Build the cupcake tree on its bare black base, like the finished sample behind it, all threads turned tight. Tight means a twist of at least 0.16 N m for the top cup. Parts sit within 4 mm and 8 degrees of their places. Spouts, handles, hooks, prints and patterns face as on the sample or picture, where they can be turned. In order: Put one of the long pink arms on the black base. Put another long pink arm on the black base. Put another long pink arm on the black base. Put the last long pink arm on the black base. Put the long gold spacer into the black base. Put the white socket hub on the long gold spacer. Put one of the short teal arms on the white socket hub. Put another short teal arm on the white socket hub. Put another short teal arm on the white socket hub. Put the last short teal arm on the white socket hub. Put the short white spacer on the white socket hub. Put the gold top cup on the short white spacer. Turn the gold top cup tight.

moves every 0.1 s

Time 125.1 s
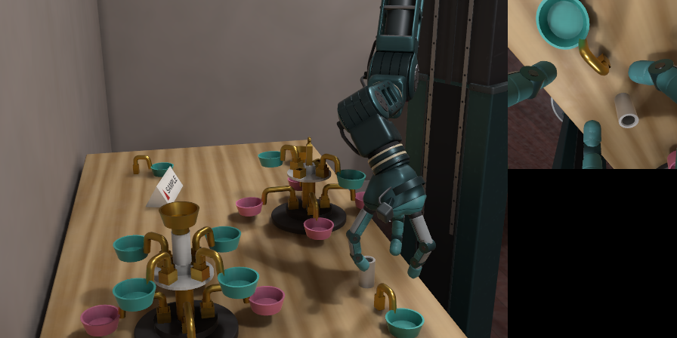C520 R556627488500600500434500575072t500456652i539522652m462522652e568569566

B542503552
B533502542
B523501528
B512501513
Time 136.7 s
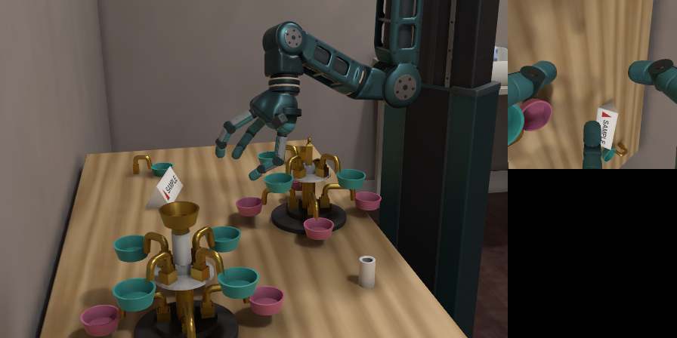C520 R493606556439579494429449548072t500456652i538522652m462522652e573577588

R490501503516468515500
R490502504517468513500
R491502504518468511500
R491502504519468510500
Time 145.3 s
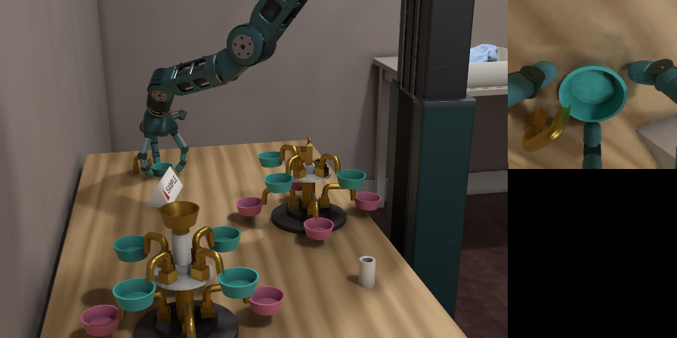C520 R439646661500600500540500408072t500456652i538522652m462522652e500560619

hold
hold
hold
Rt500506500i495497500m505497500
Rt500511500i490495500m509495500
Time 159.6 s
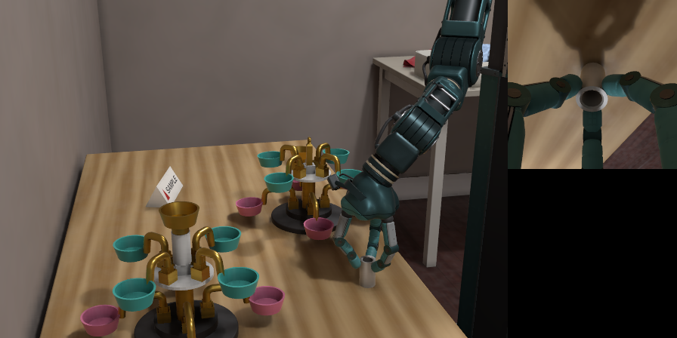C520 R550639512500600500599500511022t500481652i516509651m483510651e598563570

hold
Rt500509496i488493494m512493494
hold
R500494500t500510496m513492494
R500485500t500510495i487492493
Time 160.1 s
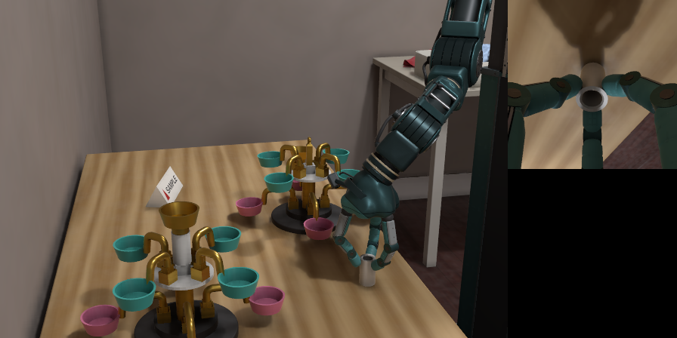C520 R550637512500600500599500511022t500481652i516509651m483510651e599563570

R498475505500502500500m513492493
R494469513500504500500t500511495m513492493
R488465525501506500500i486492493m514491493
R484464537500508500500t500512494i484491491m516490491
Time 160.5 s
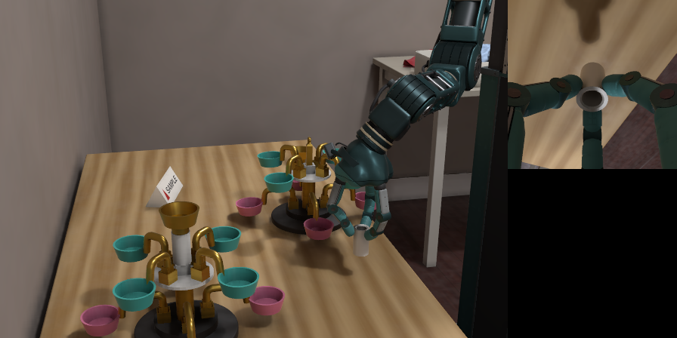C520 R547624519500600500600500505022t500481651i516509651m483510651e600566575

R482463546500508500500t500513494i484490491m516490491
R482464551500507500500m516490491
R483466552500506499500m516490491
R484467552501505499500
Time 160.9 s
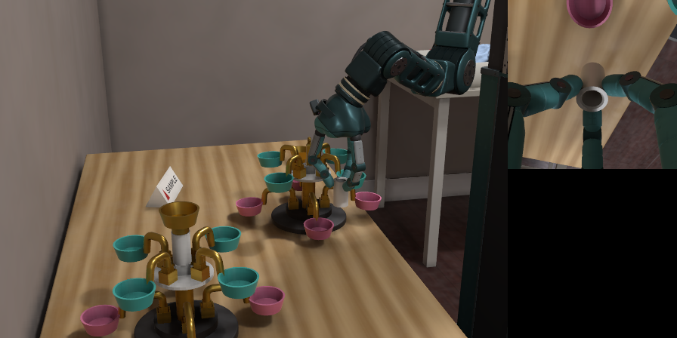C520 R540609541500600499600500495022t500481651i516509651m483510651e600570586

R484467552501505500500
R485468552501505500500
R485468553500504500500
R486469554500504500500
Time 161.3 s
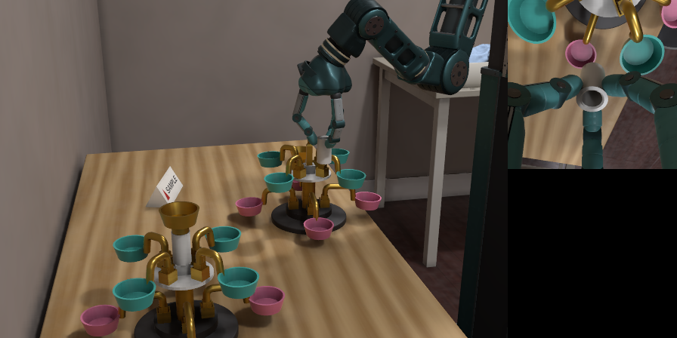C520 R534596563500600499599500489022t500481651i516509651m483510651e598572593

R487473553500504501500
R488479548500504502500
R491488539501504502500
R494497528
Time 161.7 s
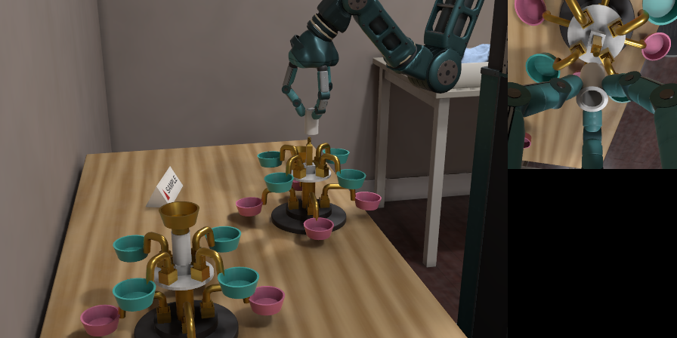C520 R530588581498600499599502483022t500481651i516509651m483510651e596572599

R497503516501501500500
R498503507
hold
hold
hold
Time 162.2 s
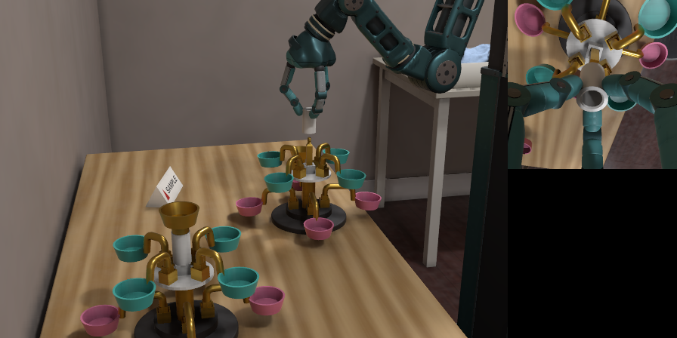C520 R529589584498600499598502483022t500481651i516509651m483510651e596573601

R501502499
R501504499500501499500
R500507500
R500508500
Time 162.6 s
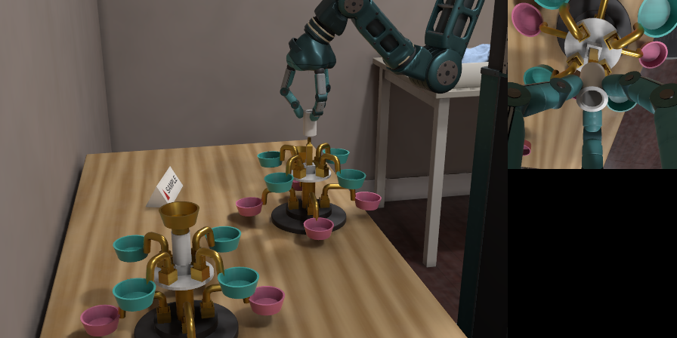C520 R530591584499600499598501482022t500481651i516509651m483510651e597573601

R500509500
R500508500
R500509500
R500510500
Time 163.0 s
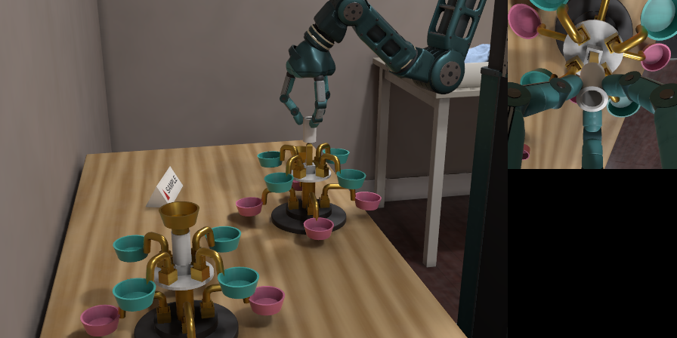C520 R530595584499600499598501482022t500481651i516509651m483510651e599573602

R500511500i485490492m516489491
R500512500i485490492m516489491
R500515500i485490492m516489491
R500518500i485490492m516489491
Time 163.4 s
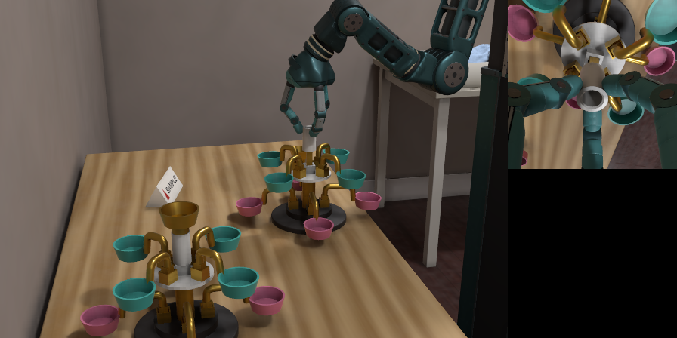C520 R529600584499600499598501482022t500481651i516509652m483510651e601574603

R501518500i485490491m516489491
R500514500i485490491m516489491
R500509500i485490491m516489491
R500505500i485490492m516489491
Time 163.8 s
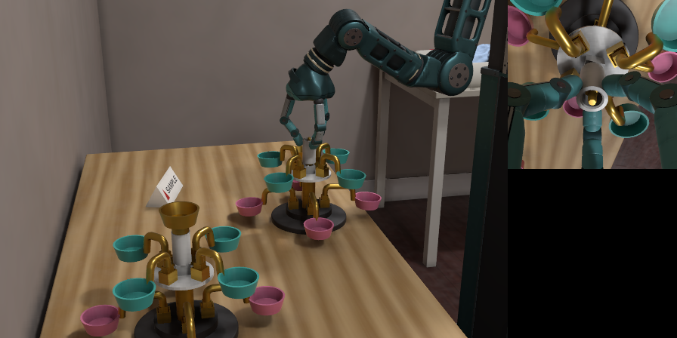C520 R529606584499600499598501482022t500481651i516509651m483510651e604575604

Ri485490492m516489491
R500501500i485490492m516489491
R500500500i485490492m516489491
Ri485490491m516489491
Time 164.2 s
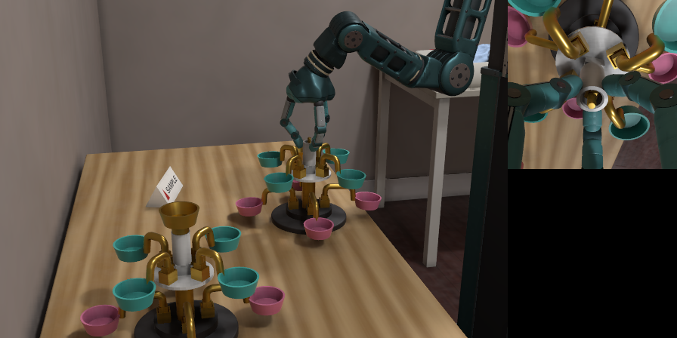C520 R530607584499600499598501482022t500481651i516509652m483510651e604575604

Rt500511495i487491493m514490492
R500500500t500509496i490493495m511492494
Rt500507497i492494496m508493495
R500501500t500506498i494495497m507494497
R500501500t500505498i495495497m506495497
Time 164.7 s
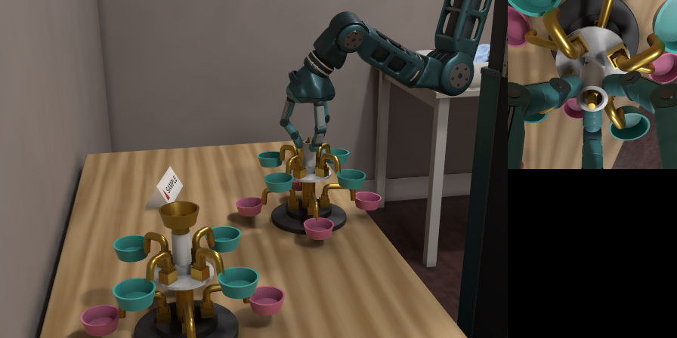C520 R530607584499600499598501482022t500481652i517510652m483510651e604575604

R500501500t500504498i496496498m505495497
Ri497496498m504495497
Ri497496499m504496498
Rt500504498i497497498m504496498
Rt500503499i497497499m503496499
R500500500500501500500i497497499m503496499
R500500500500502500500i498497499m503496498
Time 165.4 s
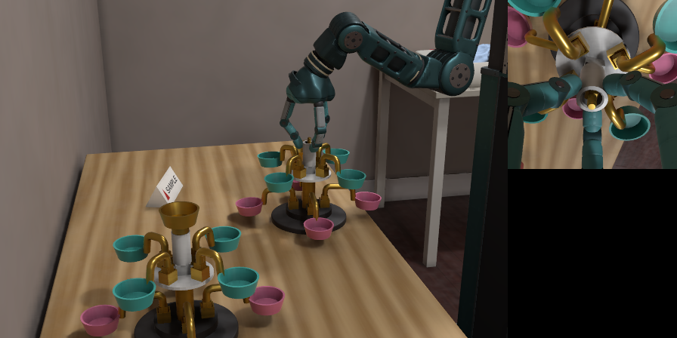C520 R530607584499600499598501481024t500480652i517510652m482510652e604575604

R500501500500502500500i498497499m503496498
Ri498497499m503496498
Ri498497499m503496499
Ri498497499m503496499
Ri498497499m503496499
R500500501500501500500i498497499m503496499
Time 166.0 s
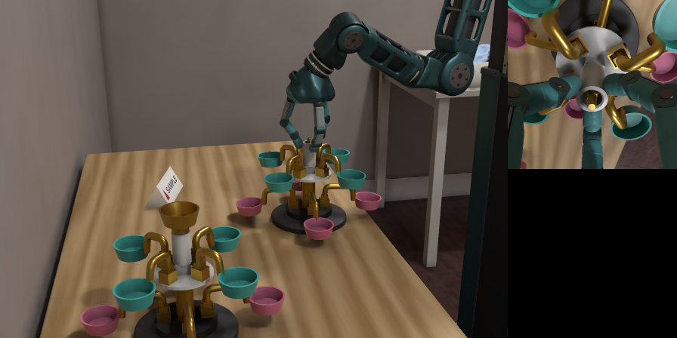C520 R530607584499600499598501480024t500480652i517510652m482510652e604575604

R500500501500503500500i498497498m503496498
Ri498497499m503496498
Ri498497499m503496498
Ri498497499m503496499
Ri498497499m502497499
Ri498497499m503496499
R500500499500501500500i498496498m503496498
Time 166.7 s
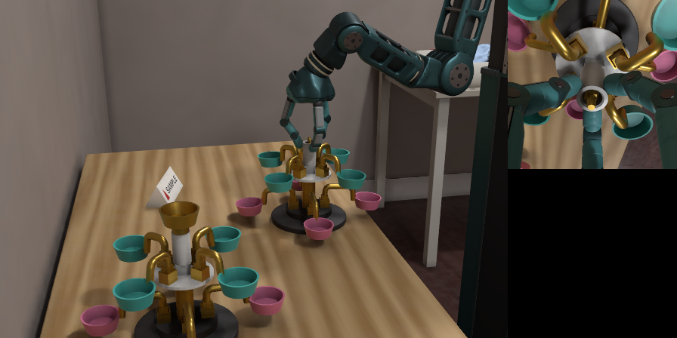C520 R530607584499600499597501477024t500480652i517510652m482510652e604575604

R500501499500502500500i498496498m503496498
R500501500500502500500i498497499m503496498
R500500500i498497499m502497498
Ri498497499m502497498
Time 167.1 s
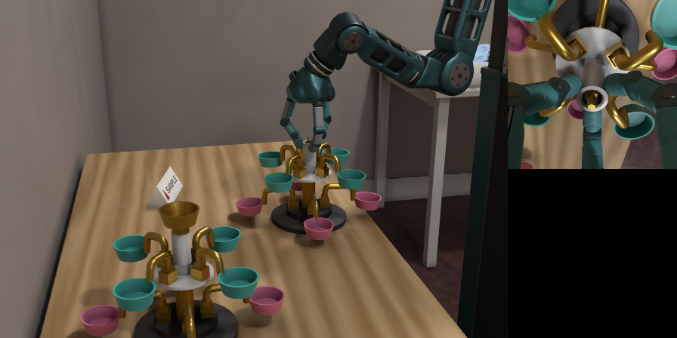C520 R530607584499600499597501475024t500480652i517510652m482510651e604575604

Ri497496499m502497499
Ri497496499m503496499
Ri498497499m503496499
R500500500500501500500i498497499m503496499
